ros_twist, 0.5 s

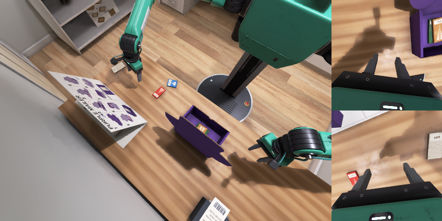R 609 -479 911, 13 -2 -99, -15 -99 0, 85. L 582 239 968, 19 -7 -98, -35 -94 0, 45. Base. Camera 864 -19 1628, -26 -23 -94, -65 76 -1

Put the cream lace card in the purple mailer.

right_twist: {linear: {x: -0.004, y: -0.228, z: -0.028}, angular: {x: -0.02, y: -0.05, z: -0.07}}
right_gripper: {position: 0.085}
left_twist: {linear: {x: 0.000, y: -0.001, z: 0.000}, angular: {x: 0.00, y: 0.00, z: 0.00}}
left_gripper: {position: 0.045}
cmd_vel: {linear: {x: 0.000, y: 0.000}, angular: {z: 0.000}}
